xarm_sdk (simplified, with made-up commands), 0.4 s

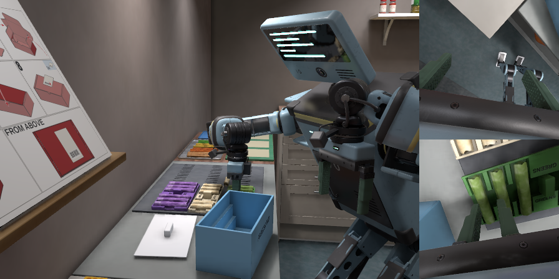R 403 -146 66, 1 0 -100, -55 -84 0, 25. L 401 358 230, 0 -1 -100, 0 -100 1, 110. Base. Camera 940 996 519, -35 -91 -21, -93 36 0
right.set_servo_cartesian([403.3, -145.8, 65.6, -179.9, -0.4, -33.1])
right.set_gripper_position(197)
left.set_servo_cartesian([401.1, 358.1, 229.7, 179.7, -0.2, -0.1])
left.set_gripper_position(850)
base.move(0.0, 0.0, 0.0)

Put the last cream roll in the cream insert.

right.set_servo_cartesian([375.1, -249.9, 71.0, -179.8, -0.4, -64.3])
left.set_servo_cartesian([400.8, 357.5, 229.7, 179.7, -0.3, -0.1])
